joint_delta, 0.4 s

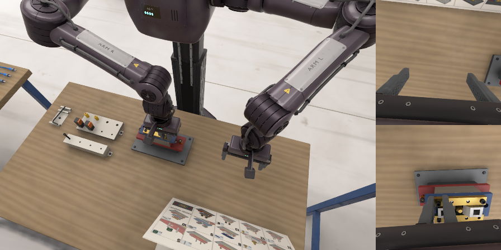R joints 95 -5 -112 86 -68 7 -2, 405 83 150, 0 -1 -100, 5 -100 1, 15. L joints 111 69 -128 108 -70 1 -53, 423 361 172, 0 0 -100, 1 -100 0, 110. Torso joints 871. Base. Camera 709 287 857, -46 -18 -87, -31 95 -3

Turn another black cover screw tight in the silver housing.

R562468433519581552066485 L499499500500501500500500 B500500500
